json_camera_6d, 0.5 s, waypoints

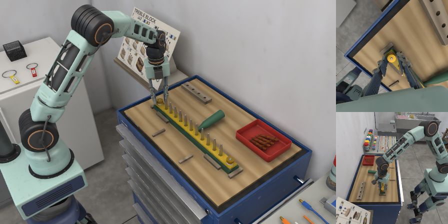R -34 -60 1406, 6 77 63, 98 -15 9, 34. Base. Camera 905, -6 -78 -63
{"arm": {"position": [-0.034, -0.060, 1.406], "rotation": [-0.169, -0.615, 0.771, 0.984, -0.154, 0.092], "gripper": 0.034}, "base": [0.000, 0.000, 0.000]}

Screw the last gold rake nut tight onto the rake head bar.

{"arm": {"position": [-0.034, -0.060, 1.406], "rotation": [-0.802, -0.336, 0.494, 0.594, -0.537, 0.599], "gripper": 0.000}, "base": [0.000, 0.000, 0.000]}
